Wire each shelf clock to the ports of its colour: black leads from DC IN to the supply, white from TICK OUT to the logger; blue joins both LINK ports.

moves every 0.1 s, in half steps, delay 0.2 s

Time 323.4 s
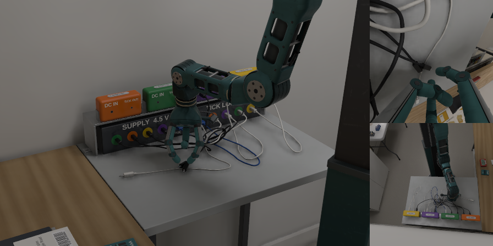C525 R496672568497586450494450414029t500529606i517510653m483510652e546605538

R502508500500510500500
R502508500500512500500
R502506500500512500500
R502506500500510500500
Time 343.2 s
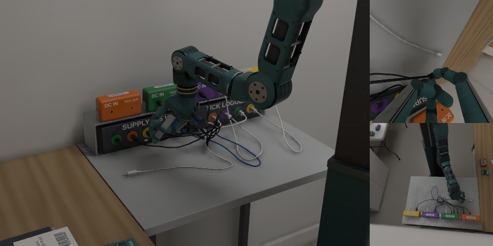C525 R476659574440578483425438478020t500529605i512507652m489506651e547606537

R480488497498516506500
R492494499
hold
R500500500
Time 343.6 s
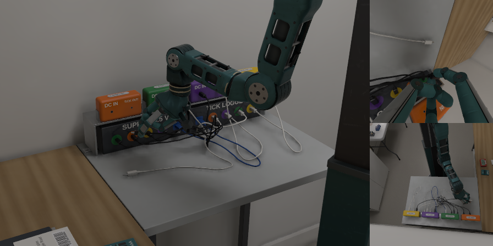C525 R468654574432573494427432494020t500529605i512507652m489506651e546606536

hold
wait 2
R488496499500506500500
R476492496500514498500
R470490494500516498500
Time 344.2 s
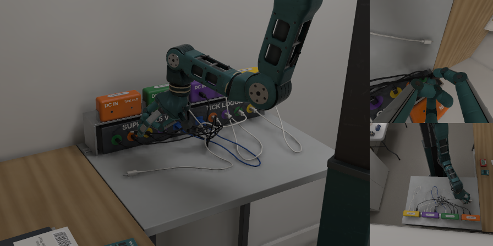C525 R468654574432573494427432494020t500529605i512507652m489506651e546606536

R470488496500516498500
R472488496500518498500
R472488496500518498500
R470490496500516498500
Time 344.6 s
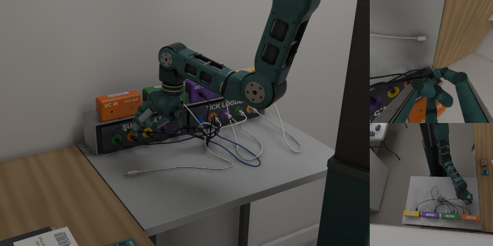C525 R463653573433574501426433502020t500529606i512507652m489506651e543605536

R470490498500516498500
R472490498500516498500
R474490496500514498500
R484492495500510500500
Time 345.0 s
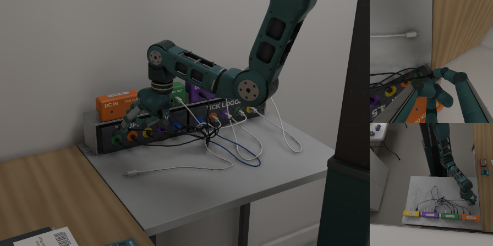C525 R456650573435575511426434512020t500529605i512507652m489506651e537603537

R494496498500504500500
hold
R500500500
hold
